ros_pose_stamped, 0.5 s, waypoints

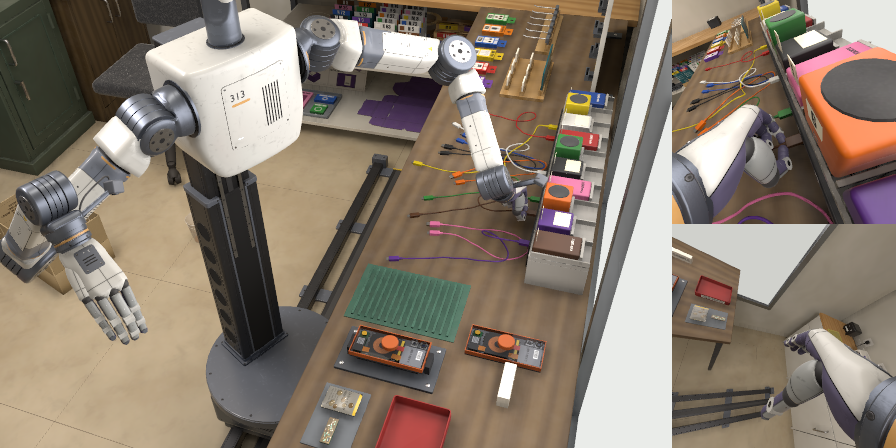R 357 -480 372, 0 0 -100, 100 0 0, 96, tips 15 -12 123, 21 106 124, 4 106 125, -13 107 122, -28 104 102. L 482 528 21, 29 18 -94, 52 -85 -1, 0, tips 16 -38 105, 19 -54 108, 6 -45 63, -10 -42 56, -22 -41 51. Base. Camera 1218 -696 1237, -58 47 -66, 67 74 -6
right_pose: {position: {x: 0.3572, y: -0.4796, z: 0.3723}, orientation: {x: 0.707, y: 0.707, z: 0.001, w: 0.001}}
right_gripper: {position: 0.0960}
right_thumb: {thumb_x: 0.0150, thumb_y: -0.0120, thumb_z: 0.1231}
right_index: {index_x: 0.0211, index_y: 0.1056, index_z: 0.1242}
right_middle: {middle_x: 0.0040, middle_y: 0.1063, middle_z: 0.1253}
right_ring: {ring_x: -0.0125, ring_y: 0.1067, ring_z: 0.1216}
right_little: {little_x: -0.0281, little_y: 0.1044, little_z: 0.1022}
left_pose: {position: {x: 0.4821, y: 0.5283, z: 0.0214}, orientation: {x: -0.948, y: -0.266, z: -0.165, w: 0.049}}
left_gripper: {position: 0.0000}
left_thumb: {thumb_x: 0.0160, thumb_y: -0.0380, thumb_z: 0.1052}
left_index: {index_x: 0.0188, index_y: -0.0539, index_z: 0.1078}
left_middle: {middle_x: 0.0061, middle_y: -0.0446, middle_z: 0.0629}
left_ring: {ring_x: -0.0102, ring_y: -0.0421, ring_z: 0.0564}
left_little: {little_x: -0.0217, little_y: -0.0415, little_z: 0.0512}
base: {forward: 0.0000, left: 0.0000, turn_left: 0.000}

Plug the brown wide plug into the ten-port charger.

right_pose: {position: {x: 0.3596, y: -0.4791, z: 0.3718}, orientation: {x: 0.707, y: 0.707, z: 0.000, w: 0.000}}
left_pose: {position: {x: 0.4823, y: 0.5259, z: 0.0229}, orientation: {x: -0.948, y: -0.265, z: -0.168, w: 0.047}}
left_gripper: {position: 0.0144}
left_thumb: {thumb_x: 0.0177, thumb_y: -0.0261, thumb_z: 0.1084}
left_index: {index_x: 0.0165, index_y: -0.0693, index_z: 0.1077}
left_middle: {middle_x: 0.0061, middle_y: -0.0438, middle_z: 0.0730}
left_ring: {ring_x: -0.0101, ring_y: -0.0391, ring_z: 0.0650}
left_little: {little_x: -0.0208, little_y: -0.0395, little_z: 0.0583}
